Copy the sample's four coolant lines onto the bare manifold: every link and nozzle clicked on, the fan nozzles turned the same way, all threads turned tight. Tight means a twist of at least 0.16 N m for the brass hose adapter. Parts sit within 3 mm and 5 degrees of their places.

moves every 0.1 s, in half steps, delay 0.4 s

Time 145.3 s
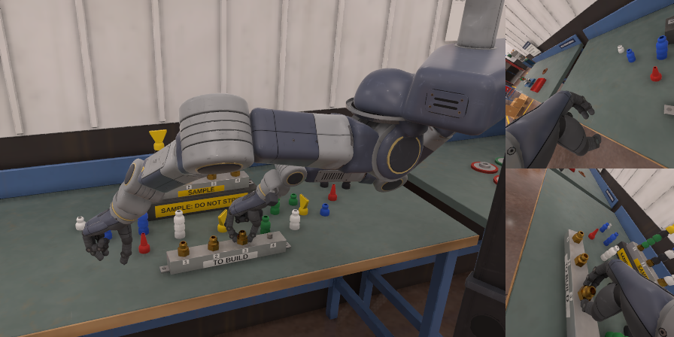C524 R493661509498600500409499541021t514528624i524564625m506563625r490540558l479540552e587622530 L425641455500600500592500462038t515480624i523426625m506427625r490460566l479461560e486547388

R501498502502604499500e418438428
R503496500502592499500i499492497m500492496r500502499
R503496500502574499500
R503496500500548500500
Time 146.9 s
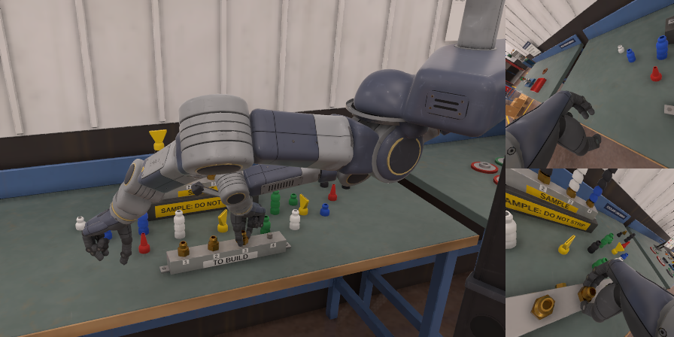C524 R493661510500600502533498594026t512524624i524565625m506565625r490543556l478542551e559603504 L424641455500600500592500462038t515480624i523426625m506427625r490460566l479461560e486547388

R506500501499408498500i500503500m500502500r500499504l501498506
R504500499499394498500t501500500r500501505e573550576
R503498498500388500500r500499505l500500503
R502498496500386500500r500499504l500500502
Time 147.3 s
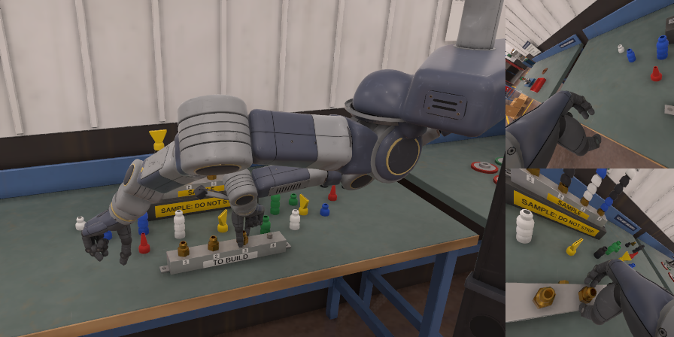C524 R492661510500600502502498600039t514519624i524573625m506575625r490541559l478541553e565611511 L424641455500600501592500462038t515480624i523426625m506427625r490460566l479461560e486547388

R500498497500386500500l500500502e574524560
R502498499498388501500
R503498500498394501500r500500501e541494554
R501498502498402501500
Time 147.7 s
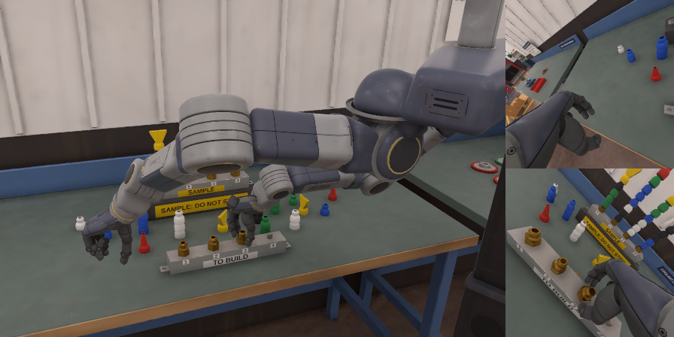C524 R493661509500600501427499569040t515519624i524574625m506575625r490540565l478540558e583621526 L424641455500600500592500462038t515480624i523426625m506427625r490460566l479461560e486547388

R501498502500408500500
R501498502500410500500
R501498502499412498500
R501498502497412500500
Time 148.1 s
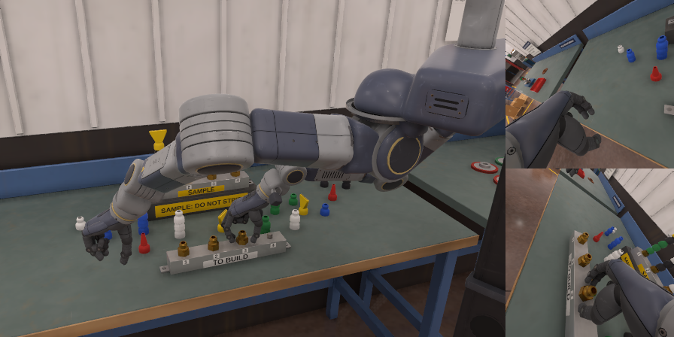C524 R493661509499600500400499495040t515519624i524574625m506575625r490540566l478539560e593621538 L424641455500600500592500462038t515480624i523426625m506427625r490460566l479461560e486547388

R501496502497410500500
R501496502498412501500
R502496499498416501500
R502494496498436501500
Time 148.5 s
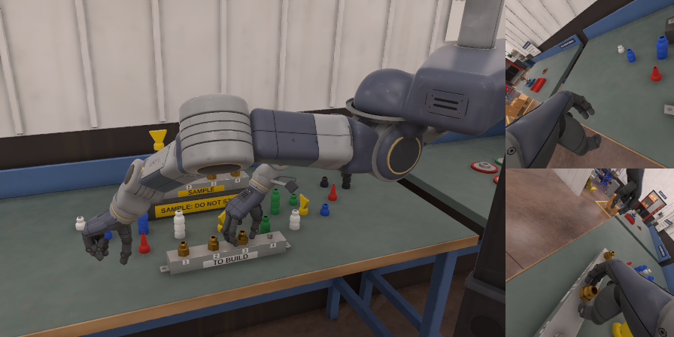C524 R493662509499600500426499433040t515519624i524574625m506575625r490540566l478539560e586612544 L424641455500600500592500462038t515480624i523426625m506427625r490460566l479461560e486547388

R502494496498470501500
hold
hold
hold
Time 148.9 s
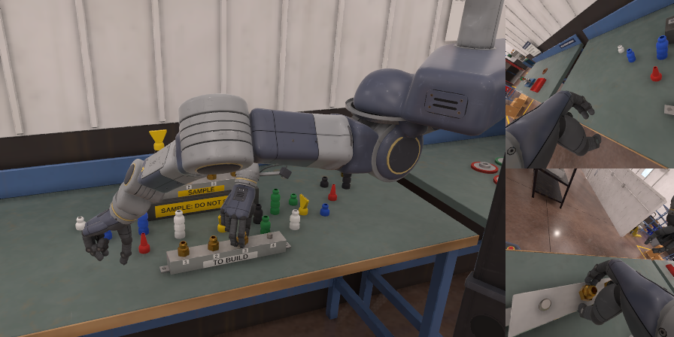C524 R492661509500600498476498403040t515519624i524574625m506575625r490540566l478539560e572603540 L424641455500600500592500462038t515480624i523426625m506427625r490460566l479461560e486547388

hold
R503500500
hold
R503498500501496502500t500503500i500497500m500496500
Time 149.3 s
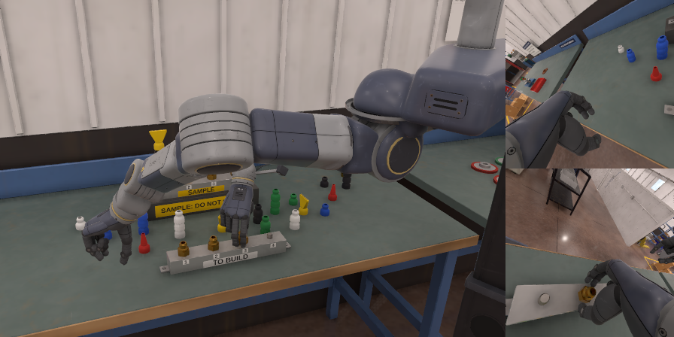C524 R493661509500600498479498402040t515519624i524574625m506575625r490540566l478539560e571602539 L425641455500600500592500462038t515480624i523426625m506427625r490460566l479461560e486547388

R504498499503480500500t500504500i500496500m500495500
R504498499500464500500m500495500
R502498499500474500500t500503500i500496500m500495500
R502498499500492500500t500503500i500496500m500495500
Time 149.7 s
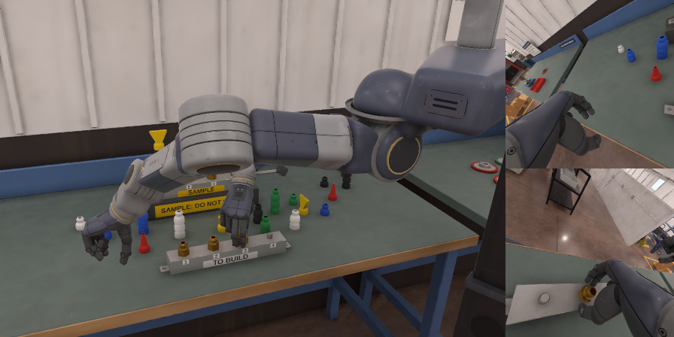C524 R492661509499600498480498402039t515519624i524574625m506574625r490540566l478539560e571602539 L424641455500600500592500462038t515480624i523426625m506427625r490460566l479461560e486547388

R506498501i500496500m500495500
Rt500503500i500496500m500495500
R506498501500500500500t500503501i500496501m500499500
R504500502500504500500t500504500i500498500m500500499
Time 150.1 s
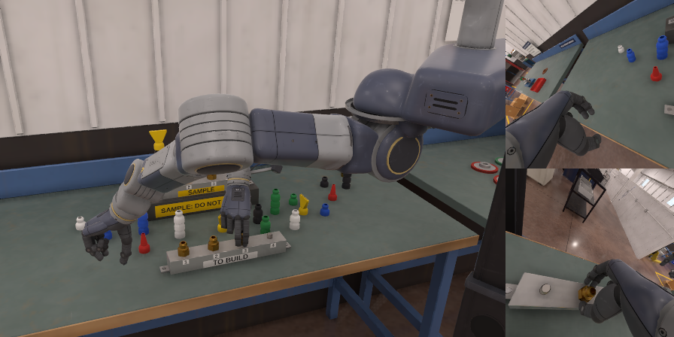C524 R492661509500600499497499400029t515523624i524568625m506567625r490540566l478539560e565598535 L424641455500600501592500462038t515480624i523426625m506427625r490460566l479461560e486547388

R504500502500526500500i499499499m500496498
R504500502500550500500t501511497i499495498m500492497r500500497l501500498e553534541
R504500502501576502500t502518494i498491497m499488496
R504500502501594502500t502519494i498490497m499487495r500500497l501500497
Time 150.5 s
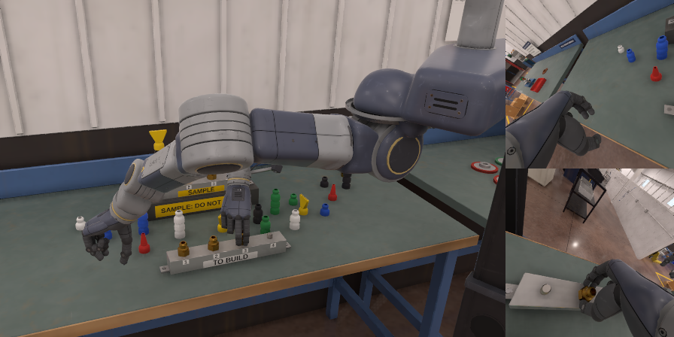C524 R493661509500600498496498400025t515525625i524566626m506566626r490540566l478539560e565598535 L424641455500600500592500462038t515480624i523426625m506427625r490460566l479461560e486547388

R506500501500596500500t502519494i498489497m499486495r500500497l501500497
R503498500500590500500r500500497
R503498500501588502500r500500497l500500498
R503498500500588503500r500500497l500500498
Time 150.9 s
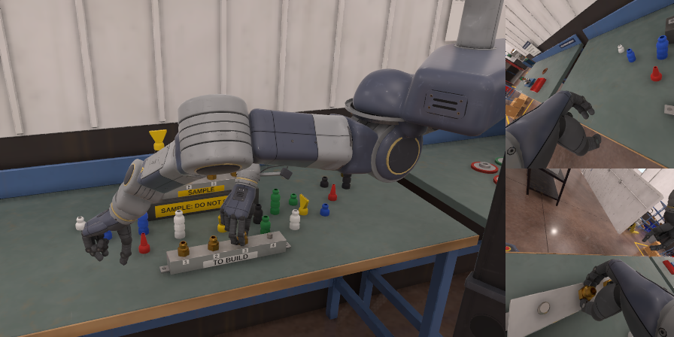C524 R492661509499600499445499416022t515528624i524565625m506566625r490540564l479539557e581608544 L424641455500600500592500462038t515480624i523426625m506427625r490460566l479461560e486547388

R503498500498588501500
R503498500500592500500r500501497l500501498e498526460
R503498500503598500500
R503498500503604500500
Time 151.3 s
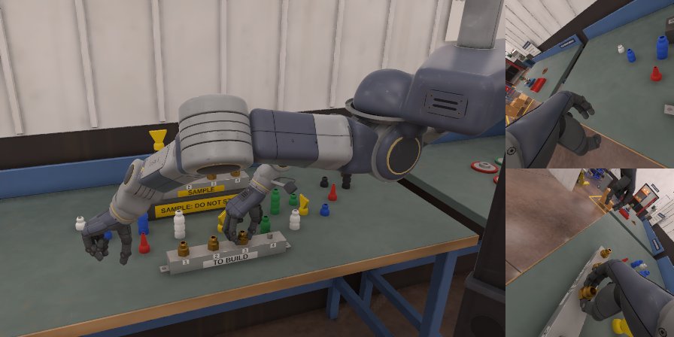C524 R492661509498600499405498469022t515528624i523565625m506565625r490540560l479539555e592617543 L424641455500600500592500462038t515480624i523426625m506427625r490460566l479461560e486547388

R504498502502608499500r499501499l500501498e441494444
R504498502502612499500
R504498502503614500500
R503498500501610502500t502520494i499491497m500489496r500501499l500501499
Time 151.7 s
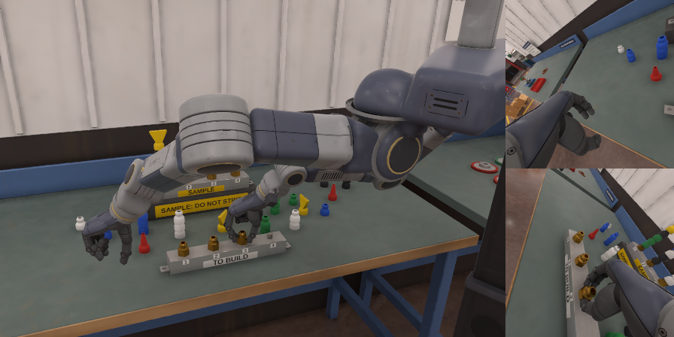C524 R492661509498600500409498541022t515527624i523564625m506565625r490541558l479540553e589622532 L424641455500600500592500462038t515480624i523426625m506427625r490460566l479461560e486547388

R503496500501604502500e420446429
R504496499500596500500
R503498500500580500500
R503498500500560500500
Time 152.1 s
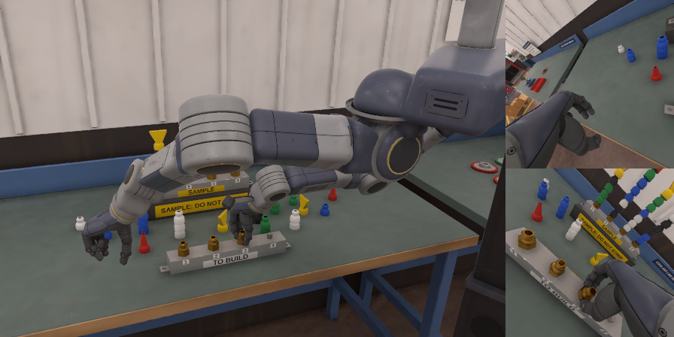C524 R493662509499600502470498595022t515526624i523564625m506564625r490542557l478541551e572616517 L424641455500600500592500462038t515480624i523426625m506427625r490460566l479461560e486547388

R504496499500532500500t503518495i499494498m500490496r500501500
Rt504520494i499493498m500489496
Rt503514497i499495499m500492497
hold
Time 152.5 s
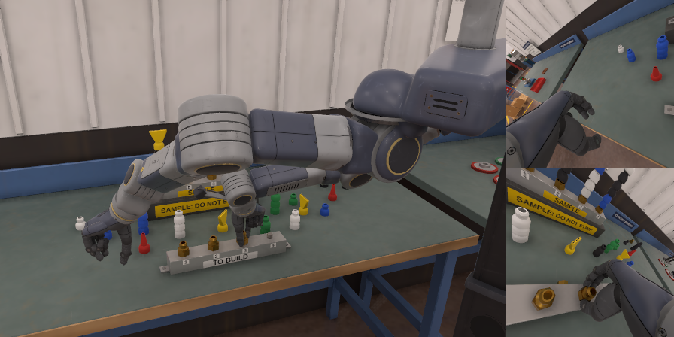C524 R493662509501600502531498595022t514527624i524563625m506564626r490542556l478542551e559604504 L424641455500600500592500462038t515480624i523426625m506427625r490460566l479461560e486547388

R503498500501500502500
hold
Rt501507498i500497499m500496498
Rt500499500i500500499m500499500
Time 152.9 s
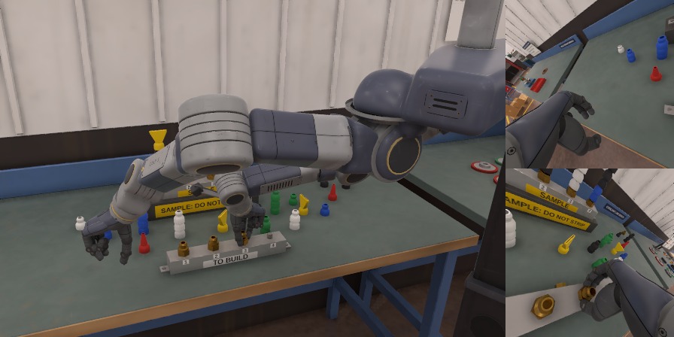C524 R493661509501600502534498594022t515527624i524564625m507564626r490543556l478542550e558602503 L424641455500600500592500462038t515480624i523426625m506427625r490460566l479461560e486547388

R503498500500498500500t500498500i500502500m500501500
R503498500500496500500t500497500i500503500m500503500
R503498500500494500500t500496500i500504501m500504500
R503498500500490500500t501493500i500507500m500509499r500499502l500499502
R504500502500470500500t501496500i500507500r500497504l500499503
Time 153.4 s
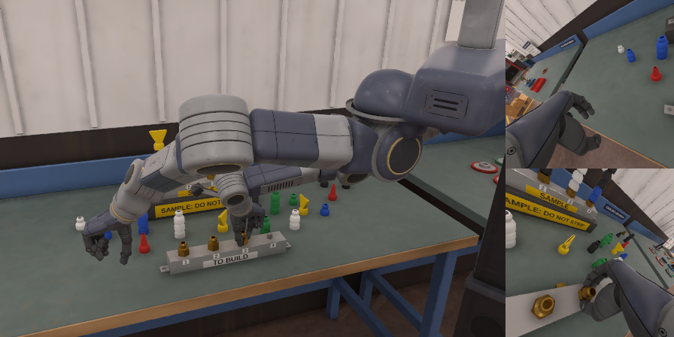C524 R493661509501600502534498594025t514525624i524565625m507566626r490543556l478542550e558603503 L424641455500600500592500462038t515480624i523426625m506427625r490460566l479461560e486547388

R504500502500442500500m500505500r500498506l501498506
R504498502498416501500m500501500r500499504l501499503e557556567
R506498501498398501500r500500502
R504500499500390500500r500500502l501499503
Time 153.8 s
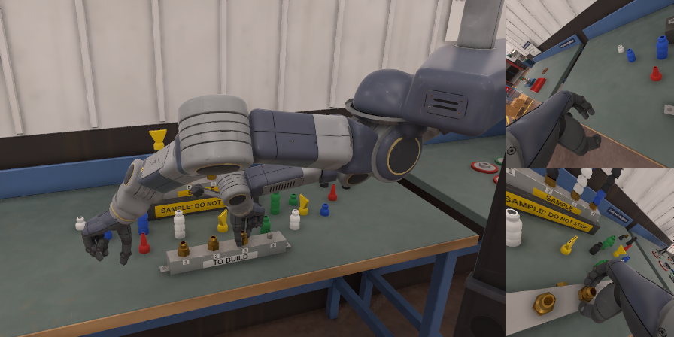C524 R492661509501600502522498598038t515519624i524572625m507574625r490542558l478541552e561606506 L424641455500600501592500462038t515480624i523426625m506427625r490460566l479461560e486547388

R502500496500388500500e577536571
R500498497500386500500r500500502
R503498498500386500500r500500502l500500502
R502498499500392500500r500500502e549498556
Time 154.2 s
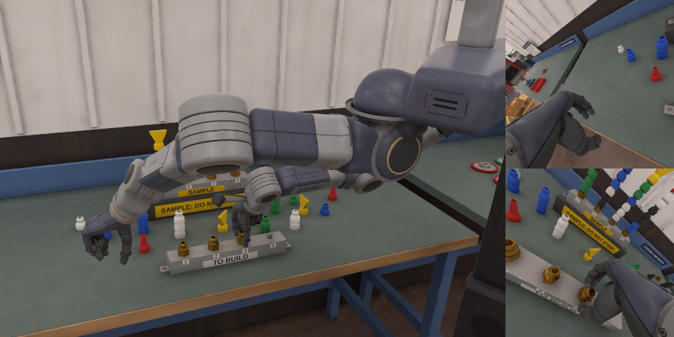C524 R493662510499600501451498587040t515519624i524574625m507575625r490540562l479540556e577618522 L425641455500600500592500462038t515480624i523426625m506427625r490460566l479461560e486547388

R503498500500400500500r500500502
R501498502498404501500
R501498502497408500500
R501498504499412498500
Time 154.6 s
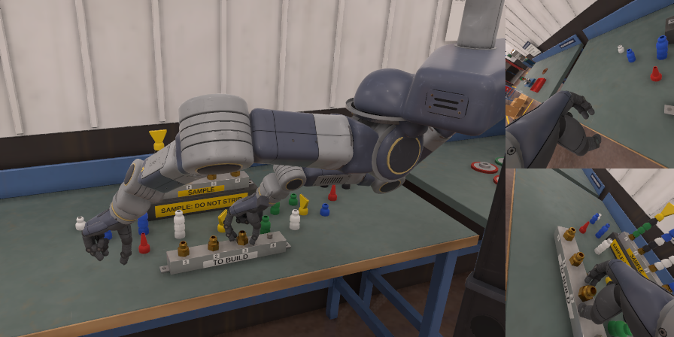C524 R493662509499600501402499521040t515519624i524574625m507575625r490540565l479539559e591622535 L424641455500600501592500462038t515480624i523426625m506427625r490460566l479461560e486547388

R501498502499412498500
R500496500497412500500
R500496500498410501500
R502496499498414501500
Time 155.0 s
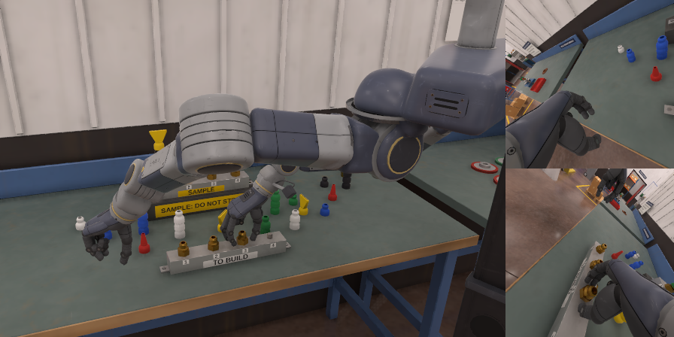C524 R493662509499600500412499452040t515519624i524574625m507575625r490540566l479539559e590614544 L424641455500600500592500462038t515480624i523426625m506427625r490460566l479461560e486547388

R503494498498426501500
R503496498498456501500
hold
hold
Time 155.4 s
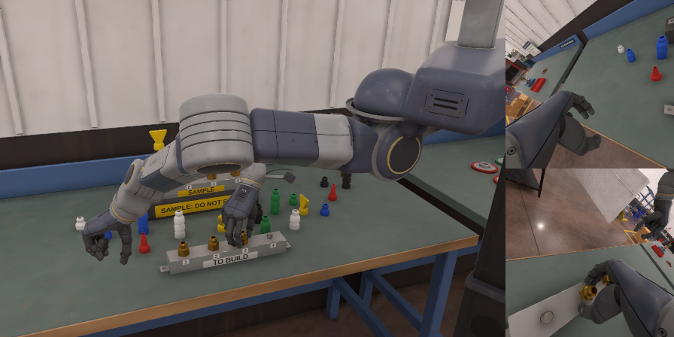C524 R493662509500600499460499408040t515519624i524574625m507575625r490540566l479539559e576605543 L424641455500600500592500462038t515480624i523426625m506427625r490460566l479461560e486547388

hold
R503498500
Rt500505500i499495500m500495500
R503498500500504500500
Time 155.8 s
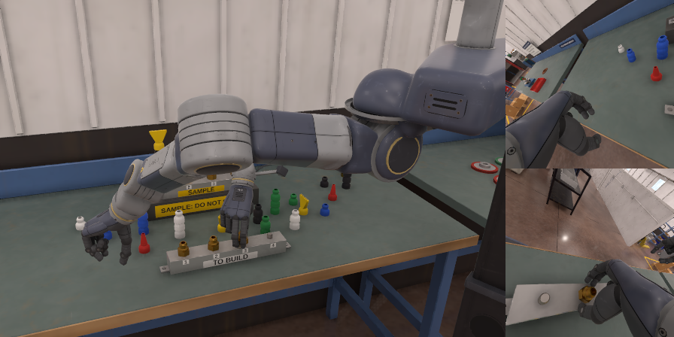C524 R493661509499600498479498402040t515519624i524574625m507575625r490540566l479539559e571602540 L424641455500600500592500462038t515480624i523426625m506427625r490460566l479461560e486547388

R503498500500506500500m500495500
Rt500504500i500496500m500495500
Ri500496500m500495500
Rt500504500i500496500m500495500
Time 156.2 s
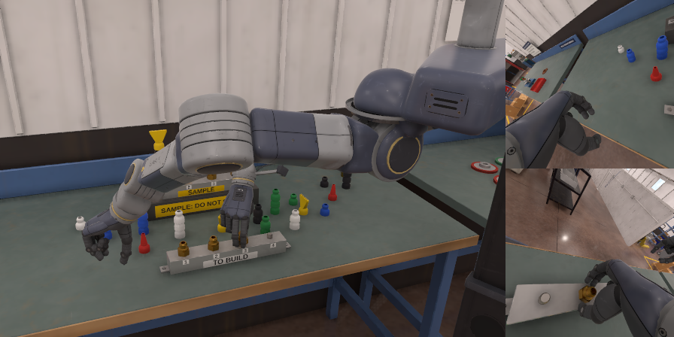C524 R493661509500600498478498403033t515522624i524571625m507571625r490540566l479539559e571602540 L424641455500600500592500462038t515480624i523426625m506427625r490460566l479461560e486547388

Rt499504500i500496500m500499500
Rt500501500i500499500m500499500
R504498499500506500500t500509498i500496499m499495498r500500498l500500499
R504500502500526500500t501517495i499493498m499491496r500500497l500500497
R504500502503548500500t502522493i499491497m499489495l501500497e543524526
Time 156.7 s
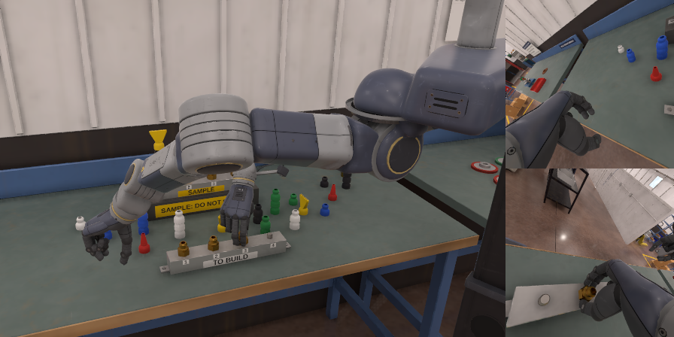C524 R493661509500600498476498403025t515526625i523566625m507566626r490540566l479539559e571602540 L424641455500600500592500462038t515480624i523426625m506427625r490460566l479461560e486547388

R506500501503572500500t502520494r500500497
R506500501500588500500t502520494i499490497m500488496r500500497l501501498e569554508
R503500500498592501500t503520494l500500498
R503500500501590502500r500500497l500500498
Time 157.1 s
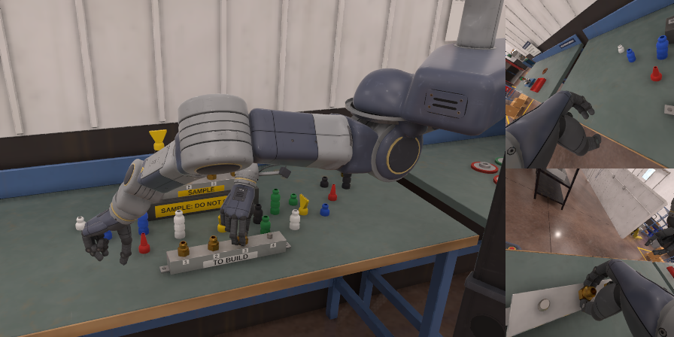C524 R493661509500600499458499409023t515528624i524565625m506566625r490540563l479539557e577605543 L424641455500600501592500462038t515480624i523426625m506427625r490460566l479461560e486547388

R503498500501590502500r500500497l500500498
R503498500500590500500
R503498500500592500500i498490497r500501497l500501498
R503498500500598500500
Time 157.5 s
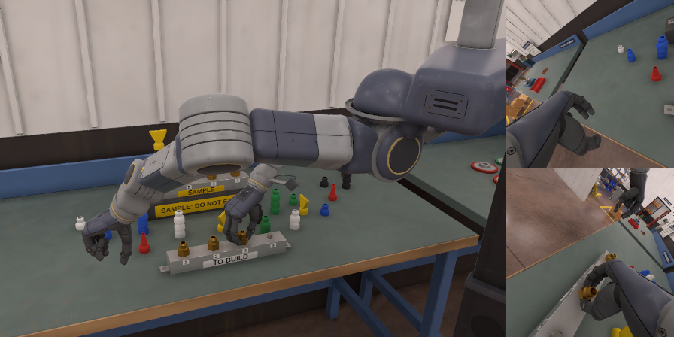C524 R493661509499600500411499455022t515528624i524565625m507566625r490540561l479539555e590616543 L424641455500600500592500462038t515480624i523426625m506427625r490460566l479461560e486547388

R504498502501604502500
R504498502503606500500r499501499l500501499
R504498502502608499500e424474444
R504498502500608500500t502518495i499492498m499490496r499501499l500501499
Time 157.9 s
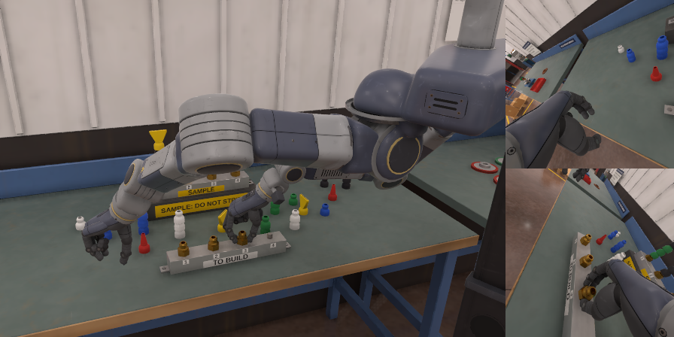C524 R492661509499600500403499524022t515528624i524565625m507566625r490541557l479540552e591623534 L424641455500600500592500462038t515480624i523426625m506427625r490460566l479461560e486547388

R504498502501608502500t502516496m499491497r500501499
R504498502500604500500t502518495r500502499
R503498500500598500500t502518495
R503498500500580500500t502520494m500491497
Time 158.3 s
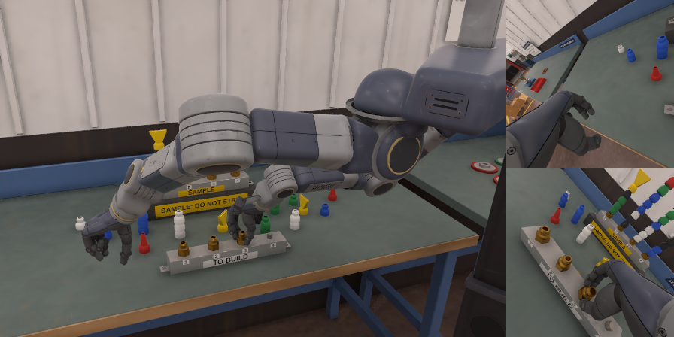C524 R493662509499600501451499587022t516527624i524565625m507565625r490542556l478541551e577619521 L424641455500600500592500462038t515480624i523426625m506427625r490460566l479461560e486547388

R506498501500558500500t503522493i498491497m500489496
R506498501500532500500t503519494i498492497m500491496
Rt502515496i499494498m500492497
hold
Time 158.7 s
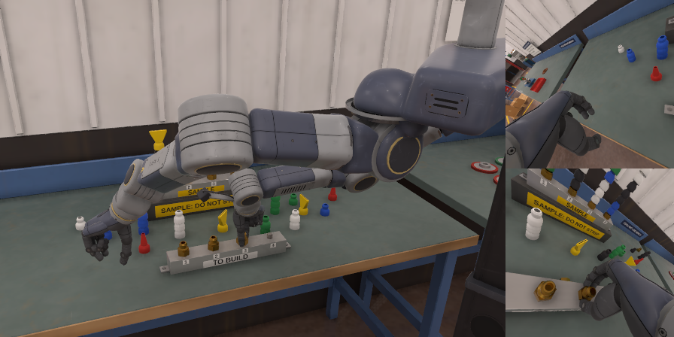C524 R493662509500600502521498598022t515527624i524565625m506565626r490543556l478542551e562607506 L424641455500600500592500462038t515480624i523426625m506427625r490460566l479461560e486547388

hold
hold
Rt501512497i499495499m499494498
Rt500504499i500498499m500498499
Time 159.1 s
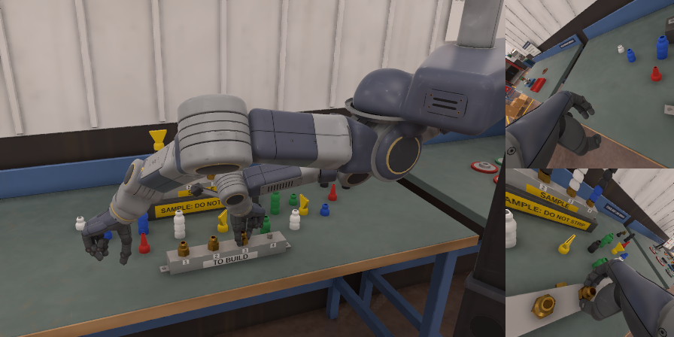C524 R493662509501600501534498594023t516527624i524565625m507565626r490543556l478542551e559603502 L424641455500600500592500462038t515480624i523426625m506427625r490460566l479461560e486547388

R503498500500498500500t500499500i500501500m500501500
R503498500500496500500t500498500i500502500m500502500
R503498500501492502500t500497500i500503500m500503500
R504498502501484502500t500496500i500504500m500504500
R504498502500462500500t500494500i500507500m500507500r500498504l500498504
R503498500500438500500r500499503l500499503e539546551
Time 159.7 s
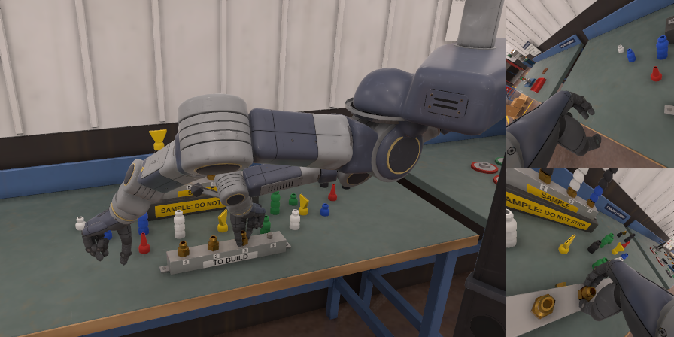C524 R493662509501600501533498594025t516525624i524566625m507566626r490543556l478542551e559603503 L424641455500600500592500462038t515480624i523426625m506427625r490460566l479461560e486547388

R503500500500416500500t499498500r500498507l501498506
R504500499500402500500r500499504
R504498499500396500500l500500503
R503498498500394500500r500500502l500500502e575534565
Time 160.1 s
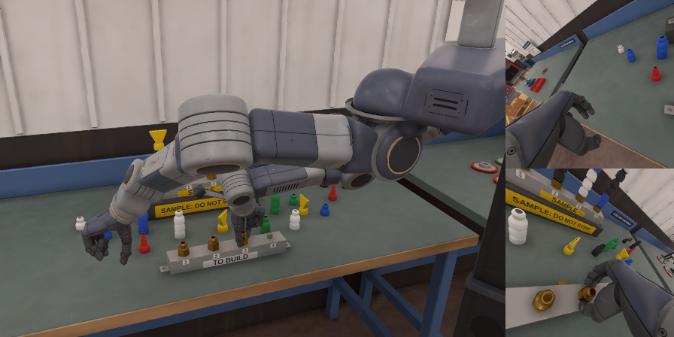C524 R493661510500600502512498599036t516521624i524572625m507572626r490542558l478541553e565611510 L424641455500600501592500462038t515480624i523426625m506427625r490460566l479461560e486547388

R502498499500394500500r500500502l500500502
R502500499500396500500r500500502
R502498499500396500500r500500502e547502550
R502498499500400500500
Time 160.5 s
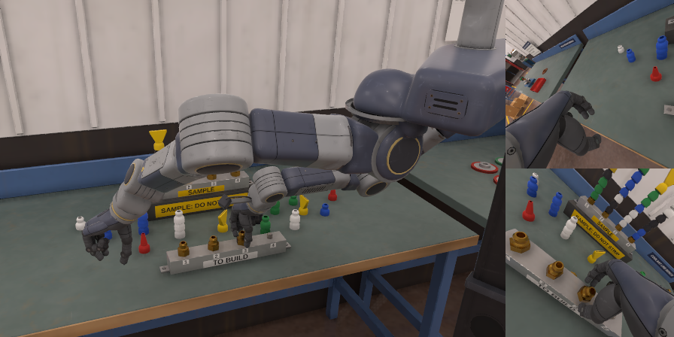C524 R493662510499600502441498581039t515519624i524574625m507574626r490541562l478540557e582621525 L424641455500600500592500462038t515480624i523426625m506427625r490460566l479461560e486547388

R501498502498410501500r500499501
R501498502497426500500
R500496503500456500500
R501498502500484500500
